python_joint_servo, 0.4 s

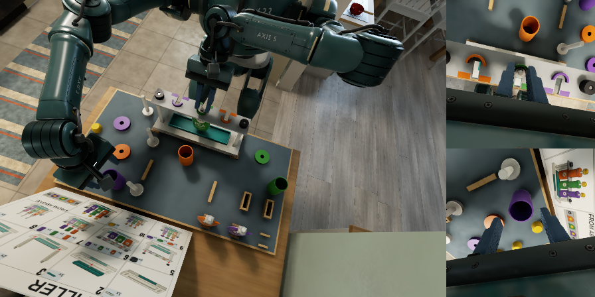R joints 101 17 -107 43 -72 90 -56, 626 -200 872, -2 0 -100, 98 -18 -2, 62. L joints 118 12 -95 116 90 -85 -77, 379 -19 938, 44 0 -90, 0 -100 0, 20. Torso joints 252. Base. Camera 702 63 1416, -41 2 -91, -28 95 14
right.servo_j([1.765, 0.301, -1.867, 0.745, -1.262, 1.565, -0.982])
right.gripper.move(0.062)
left.servo_j([2.063, 0.218, -1.661, 2.028, 1.564, -1.480, -1.336])
left.gripper.move(0.020)
torso.move(0.252)
base.move(0.000, 0.000, 0.000)

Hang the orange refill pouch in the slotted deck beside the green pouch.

right.servo_j([1.765, 0.301, -1.867, 0.744, -1.263, 1.564, -0.982])
left.servo_j([2.031, 0.329, -1.688, 1.823, 1.577, -1.455, -1.661])
left.gripper.move(0.030)
